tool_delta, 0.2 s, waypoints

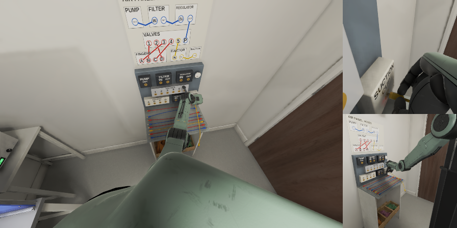R 195 753 744, -11 84 53, 98 0 20, 0, tips 21 43 129, 24 67 132, 8 54 76, -14 52 68. Base. Head -65 52. Camera 1625, 0 79 62, 100 0 0

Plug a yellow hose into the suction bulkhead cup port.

R510496502500501500501t504522488i505477483m500499501r500500500 B501500500 E501500
